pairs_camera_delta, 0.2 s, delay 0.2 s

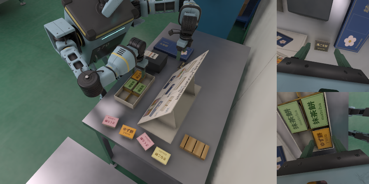R -3 -112 1059, 1 60 80, -85 -41 32, 60. L 262 -233 1068, 1 60 80, 54 -68 50, 80. Base. Camera 1677, 0 -60 -80

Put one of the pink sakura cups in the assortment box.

R: position x=-17 y=+15 z=-44 rotation rx=+0.0 ry=+5.6 rz=+7.4 grip=+20 | base forward=+0 left=+0 turn_left=+0.0
